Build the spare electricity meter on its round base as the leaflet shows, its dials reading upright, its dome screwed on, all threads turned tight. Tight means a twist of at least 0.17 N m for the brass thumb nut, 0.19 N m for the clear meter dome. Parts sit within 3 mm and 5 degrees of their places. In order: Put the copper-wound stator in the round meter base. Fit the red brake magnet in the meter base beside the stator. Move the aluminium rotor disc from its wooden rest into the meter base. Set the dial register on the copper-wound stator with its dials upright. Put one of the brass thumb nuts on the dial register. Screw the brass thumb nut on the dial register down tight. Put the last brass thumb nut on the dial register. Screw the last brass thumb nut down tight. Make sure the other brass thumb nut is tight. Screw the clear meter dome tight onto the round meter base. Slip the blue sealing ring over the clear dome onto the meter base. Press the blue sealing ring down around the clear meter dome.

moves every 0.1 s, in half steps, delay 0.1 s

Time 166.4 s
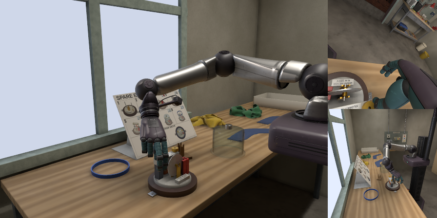C513 R496581429500600500522500402061t510514624i524590626m506590625r490540566l479539560e562511498

R515500528t503487499
R523500519t506488499
R530498509t509492500
R530498498t510497501
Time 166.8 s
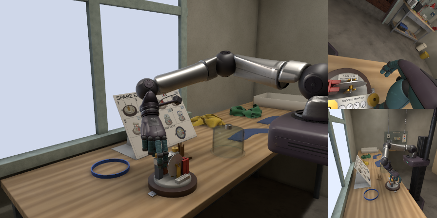C513 R497582434500600500522500402076t508499623i524590626m506590625r490540566l479539560e565510500

R528498488t509501501
R520498478t507504501
R510498474t503505500
R500498470t500506500
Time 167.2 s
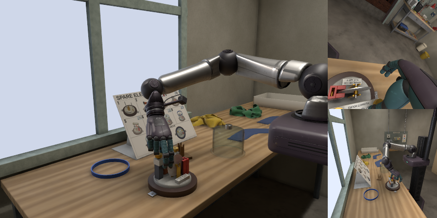C513 R501582432500600500522500402078t519497624i524590626m506590625r490540566l479539560e566509501

R489498473t498506500
R481498479t495506501
R473498491t492505501
R469500504
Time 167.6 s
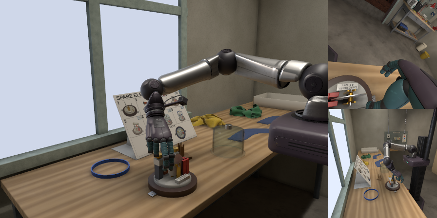C513 R500581428500600500521500402072t526504624i524590626m506590625r490540566l479539560e563509498

R472500518t488500500e487518493
R481502526t486495499e499516501
R493502534t488490499
R505500532t493487499
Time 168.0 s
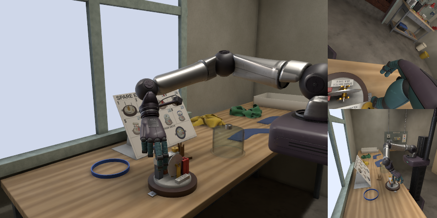C513 R496581429500600500521500402061t512514624i524590626m506590625r490540566l479539560e562511498

R515500528t499486499
R523498519t503489499
R529498510t507493500
R528498499t507498500
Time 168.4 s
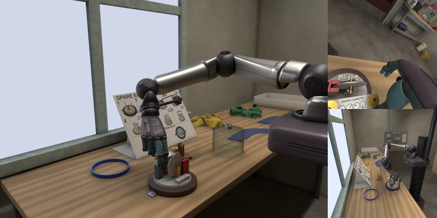C513 R498582434500600500522500402077t507498623i524590626m506590625r490540566l479539560e565511500

R527498489t508501501
R519498480t506503501
R512498473t504506501
R506498473t502508501
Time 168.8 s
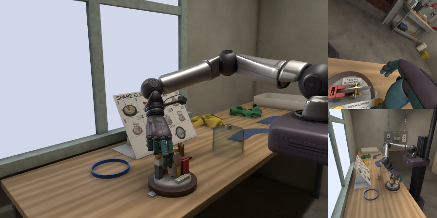C513 R501582432500600501521501402081t516495624i524590626m506590625r490540566l479539560e566510501

Rt499510500
Rt496510500
Rt495509500
Rt494506500
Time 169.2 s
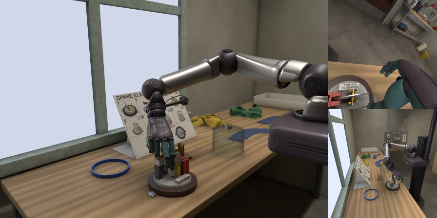C513 R502582429500600500521500402072t520503624i524590626m506590625r490540566l479539560e565509500

Rt493504500
Rt492502500
Rt492501500
Rt492500500
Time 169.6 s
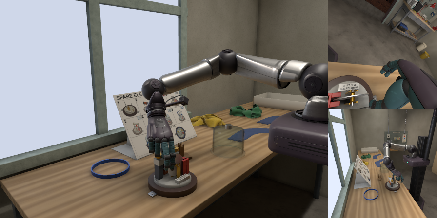C513 R502582429500600500521500402068t518507624i524590626m506590625r490540566l479539560e565509500

Rt491499500
Rt491497500
hold
Rt491496499
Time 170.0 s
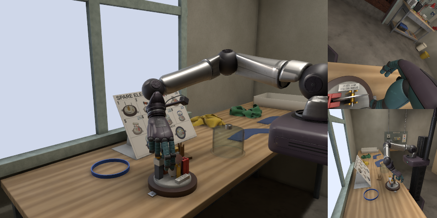C513 R502581429500600500521500402068t517507625i524590626m506590625r490540566l479539560e565509500

R496500499t490495499
R490500493t490494499
R481500488
R471500492t489494498
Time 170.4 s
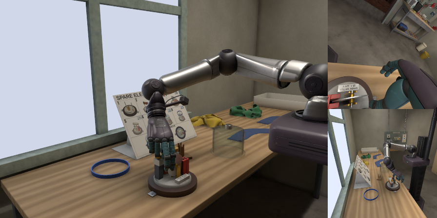C513 R501581428500600500521500402068t516507625i524590626m506590625r490540566l479539560e564509499

R468500503t489492498
R471500517
R480498525t497490498
R491498530t502491499
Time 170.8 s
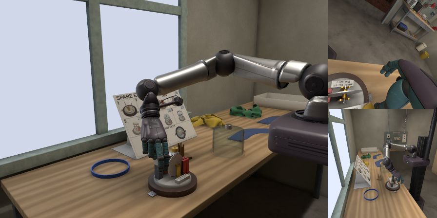C513 R496582429500600500521500402074t506501623i524590626m506590625r490540566l479539560e562510497

R502498527t506499501
R512498525t508503501
R520498519t506505501
R526498510t506505501e520502516
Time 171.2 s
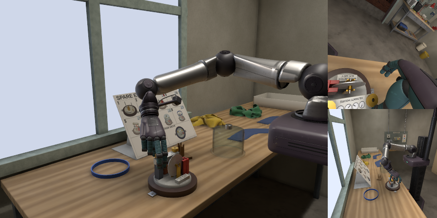C513 R497582433500600500522500402075t510500624i524590626m506590625r490540566l479539560e564510499

R530498500t507505501
R529498489t508505501
R525498479t508507501
R517498473t505509501
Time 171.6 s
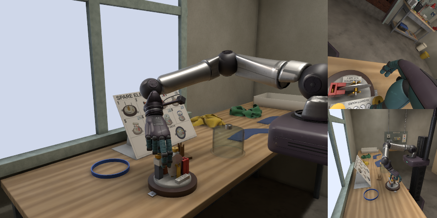C513 R501582433500600500522500402077t518498624i524590626m506590625r490540566l479539560e566510501

R506498470t502510501
R493498469t498509501
R482498475t496504500
R475498485t494501500
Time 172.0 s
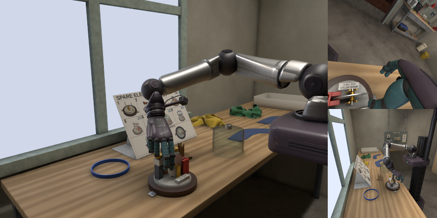C513 R501582428500600500521500402066t521509625i524590626m506590625r490540566l479539560e564510499

R473500500t494498500
R476500514t493496500
R481500523t493493499
R491500530t494490499
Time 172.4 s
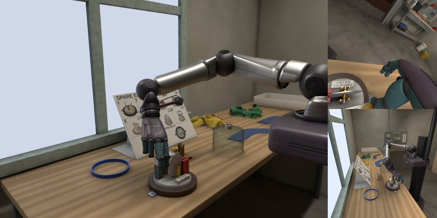C513 R496581428500600500522500402062t515514625i524590626m506590625r490540566l479539560e562510497

R501500531t497487499
R512500531t500486499
R521496525t505504500i500493500m500493500
R519486515t507510501i500489500m500488500
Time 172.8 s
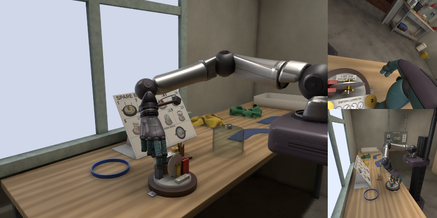C513 R496582433500600500522500402070t507504624i524589626m506589625r490540566l479539560e563510499

R514474505t508511501i500489500m500488500e512494508
R511468500t509498501i500488500m500488500
R511468500t510502501i500501500m500501500
R505482510t506512500i499497500m500497499r500500498l500501498
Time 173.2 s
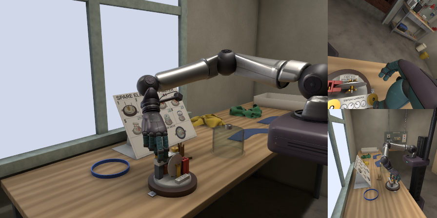C513 R498578434500600500522500402053t514508625i524576626m506575625r490540566l479539560e565509500

R498492520t502522498i499494499m500494498r500500497l501500497
R494500530t500503500i500494500m500495500r500500501l501500500
R494504536t500499500i501499500m500501501r500500502
R496508534t500505499i500496499m500498500r500500501l500500501
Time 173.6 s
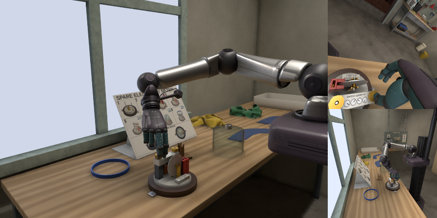C513 R497577438500600500522500402039t515518624i524572625m506572625r490540566l479539559e566509501

R497512527t500501500i500499500m500500501r500500501l500500501
R499518518t500508499i500496499m500495499r500500499l500500499
R500520508t500498501i500502501m500501501r500500501l500500501
R502520504m500501500
